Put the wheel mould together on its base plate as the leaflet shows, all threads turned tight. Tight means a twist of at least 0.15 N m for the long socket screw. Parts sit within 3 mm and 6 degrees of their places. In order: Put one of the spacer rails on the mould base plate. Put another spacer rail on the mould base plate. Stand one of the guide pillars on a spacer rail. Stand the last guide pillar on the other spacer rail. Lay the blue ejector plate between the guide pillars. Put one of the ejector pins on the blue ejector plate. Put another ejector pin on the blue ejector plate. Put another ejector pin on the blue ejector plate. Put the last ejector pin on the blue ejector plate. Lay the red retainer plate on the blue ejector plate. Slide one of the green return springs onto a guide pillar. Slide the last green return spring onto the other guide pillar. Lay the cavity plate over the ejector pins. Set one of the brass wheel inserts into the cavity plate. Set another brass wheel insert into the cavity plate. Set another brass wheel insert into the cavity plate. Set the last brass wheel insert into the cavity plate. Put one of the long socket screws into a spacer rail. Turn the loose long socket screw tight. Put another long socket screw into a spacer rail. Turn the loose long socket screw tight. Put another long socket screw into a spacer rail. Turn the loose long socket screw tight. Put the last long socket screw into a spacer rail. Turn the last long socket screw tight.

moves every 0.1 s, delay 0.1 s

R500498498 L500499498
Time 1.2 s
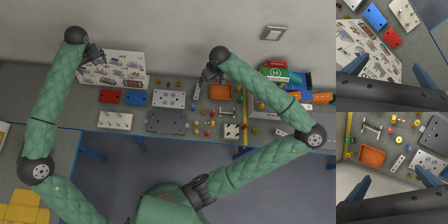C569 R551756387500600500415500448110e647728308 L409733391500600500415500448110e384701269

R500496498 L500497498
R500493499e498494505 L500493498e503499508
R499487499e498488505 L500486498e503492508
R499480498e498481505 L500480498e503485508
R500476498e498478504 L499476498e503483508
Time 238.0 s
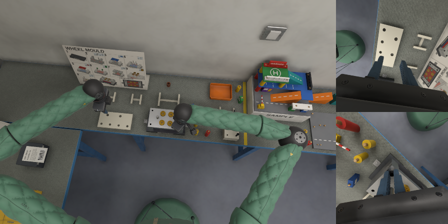C569 R515791337500600500429500430011e638744308 L419773356501600500509500600042e331702265

R501497499500557500500e498495501
R501497499500557500500
R501497499500559500500
R501497499500558500500
R501497499501558500500e499497501
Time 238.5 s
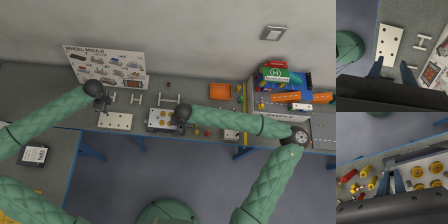C569 R515791337500600500403500525012e638742308 L419772356501600500509500600042e331702265

R501498499501559500500
R501498499500557500500e498495501
R501498499500554500500
R501498499500536500500
hold
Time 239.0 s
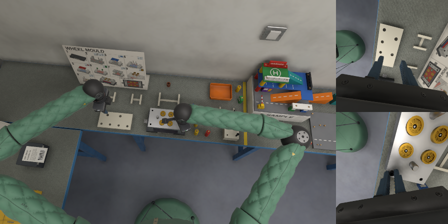C569 R515790337501600500468500595012e638739308 L419773356501600500509500600042e331702265

R501498499500503501500
hold
hold
R501498499500500500516
hold
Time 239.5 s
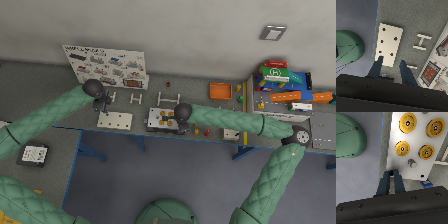C569 R515790337500600500473500596012e638739307 L419772356501600500509500600042e331702265

hold
hold
R500498499
R500493499500497500500
R501486499500493500500
R503481499501484500500
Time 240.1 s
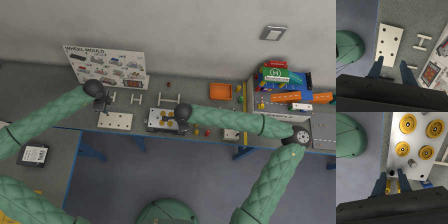C569 R515789337500600500471500596028e638739307 L419773356501600500509500600042e331702265

R506480499501475500500
R509484499500471500500
R511490500500471500500e505500496
R515495500500466500500e508504494
R519497500500459500500e512505491
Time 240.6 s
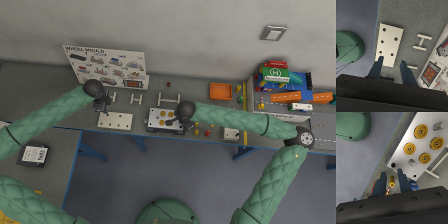C569 R518782337500600500435500576028e640737305 L419772356501600500509500600042e331702265

R523499501500453500500
R524498501500450500500
R524498501500449499500
R524499500500448499500
R525499500500448500500e514509487
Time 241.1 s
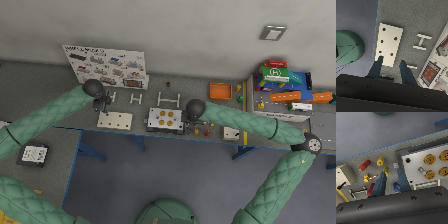C569 R529781338500600500400500503028e648740299 L419772356501600500509500600042e331702265

R525499500500447500500e515507486
R524499500500448500500e513506487
R524499500500448500500e514507486
R524499501500448500500e512507487
R524498501500448499500e513507487
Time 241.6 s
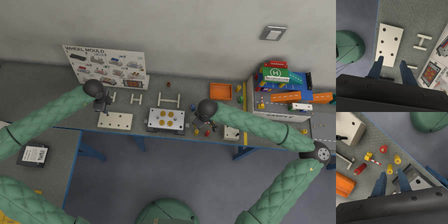C569 R543781339500600500447500415028e659744289 L419773356501600500509500600042e331702265

R523498501500449499500e510507489
R524499500500449500500e511508487
R523499500500448500500e512505486
R524499501500447500500
R523499501500449500500
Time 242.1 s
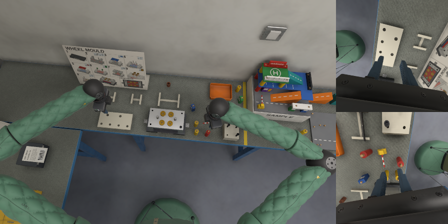C569 R554781339500600500528500404028e665745282 L419772356501600500509500600042e331701265

R524499501500448500500
R524499500501447500500e511504485
R525499500501447500500
R524499500500448500500
R524501501500448499500
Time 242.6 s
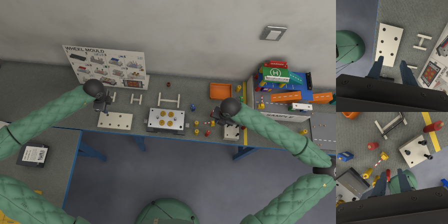C569 R567781340500600500594500466028e671747273 L419772356501600500509500600042e331701265

R524502501500452500500
R525506501500463500500e509504486
R523510501500475500500e508503486
R515510500501487500500
R506508499
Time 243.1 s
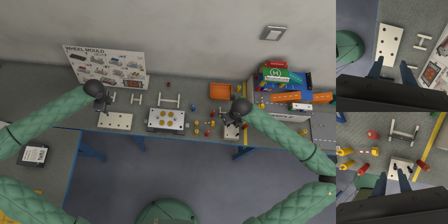C569 R579785341500600500593500538028e677750264 L419773356500600500509500600042e331702265

R502505499
hold
hold
hold
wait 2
R498498499
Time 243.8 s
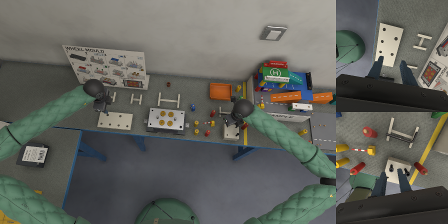C569 R581787341500600501591500541028e678750262 L419772356500600500509500600042e331701265

hold
hold
hold
R500503499
R500508499
R499512499
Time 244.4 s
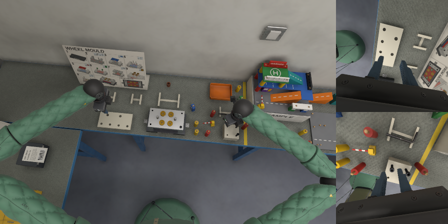C569 R581788341500600501591500541028e678751262 L419772356501600500509500600042e331701265

R499514499
R500512499
R500508499
hold
hold
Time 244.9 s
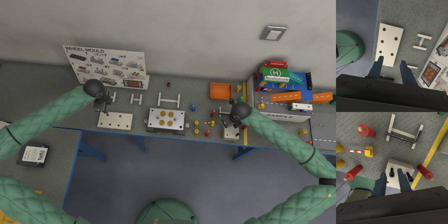C569 R581794341500600500591500541028e678753262 L419772356500600500509500600042e331701265

hold
R500499499500500500472
hold
hold
hold
hold
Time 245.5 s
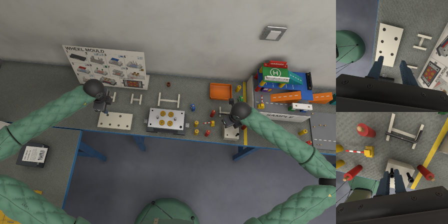C569 R581795341500600500591500541012e678753262 L419772356500600500509500600042e331701265

hold
R499495499
R499490499
R500483499
R500477499
R499467499
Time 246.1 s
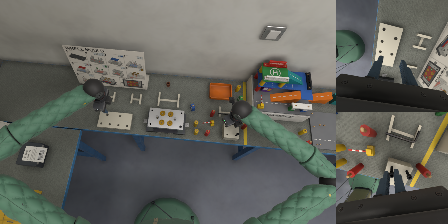C569 R581790341500600500591500541012e678752262 L419772356500600500509500600042e331701265

R499456499e494485510 Le504501506
R496451499e491482514
R490452500499499499500
R480459503500497499500
R468470506500495500500
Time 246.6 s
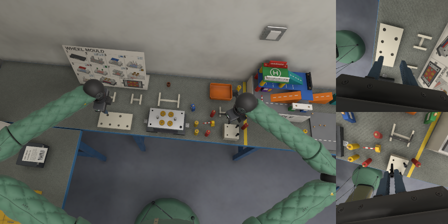C569 R578768342500600500591500542012e676745266 L419772356500600500509500600042e331702265

R458484507500494500500
R450492508500493500500e468495544
R448497508500492500500e466494543
R447498508500491500500
R447499508500491500500
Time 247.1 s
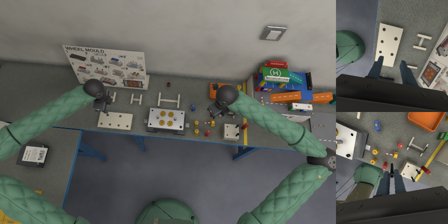C569 R555763346501600500585500553012e663740284 L419772356500600500509500600042e331701265

R447499509500492501500
R447499509501492501500e458498538
R447499509501491501500e457497536
R448498509501491500500e456497534
R447498509500491500500e455501533
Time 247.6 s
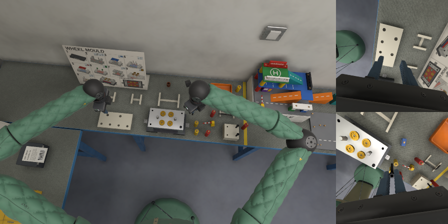C569 R527763351500600500575500566012e643738304 L419772356501600500509500600042e331701265

R448498509500492500500e453500531
R448499509500492501500e451500529
R448499508501491501500e452500526
R448499508501491501500e451499524
R450498508501492500500
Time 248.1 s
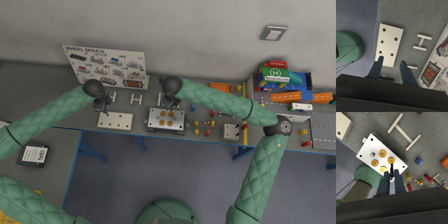C569 R499763356500600500564500577012e619737319 L419773356501600500509500600042e331701265

R452498508500493500500
R458501507500494500500
R467504506
R480506503501498501500
R490507500
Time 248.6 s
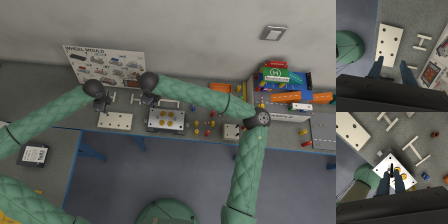C569 R478764360501600500557500582012e597736327 L418773356501600500509500600042e331701265

R498506500
hold
hold
hold
hold
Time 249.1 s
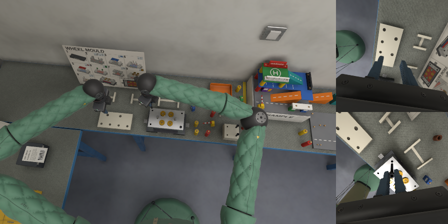C569 R476767361500600500556500583012e595738328 L419772356501600500509500600042e331701265

hold
R503499499
hold
hold
hold
R501504499
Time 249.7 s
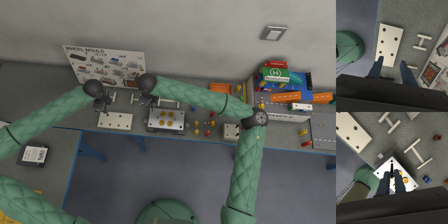C569 R476767361500600500556500583012e595738328 L419772356501600500509500600042e331701265

R501510499e499508501
R501516499e499510501
R501518499e499511501
R501520499
R501519499
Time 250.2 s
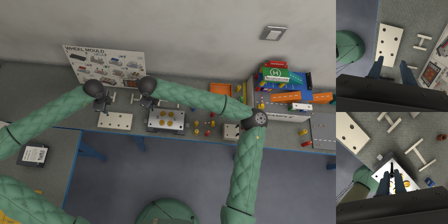C569 R476774361500600500556500583012e596740328 L419773356501600500509500600042e331701265

R501519499
R501520499500500501500
R501520499
R501519499
R500516498
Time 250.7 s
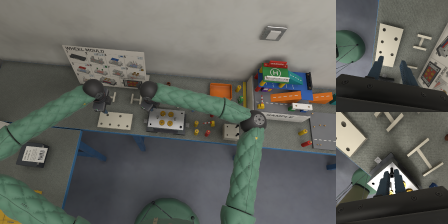C569 R476785361499600500556500583012e597747328 L419772356501600500509500600042e331701265

R500513498
R501509499
R501505499
R501502499
hold
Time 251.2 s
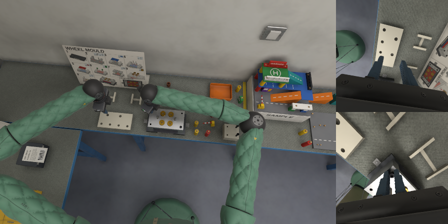C569 R476791361499600500556500583012e598751328 L418772356501600500509500600042e331701265

hold
R501500500500523500500e497499501
R501500500500546500500
R501500500500558500500
R501500500500559500500
R501500500500558500500e497501501
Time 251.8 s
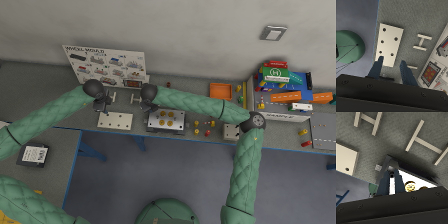C569 R476791361499600500590501544012e598750328 L419772356501600500509500600042e331702265

R501500500500559500500
R501500500500560500500
R501500500500558500500
R501500500500558500500e497501501
R501500500500559500500
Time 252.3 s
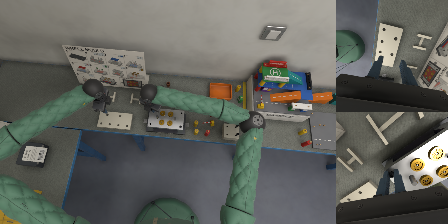C569 R476791361499600500584501445012e598751328 L419772356501600500509500600042e331702265

R501500500500558500500
R501500500500558500500
R501500500500558500500e497501501
R501500500500559500500
R501500500500559500500
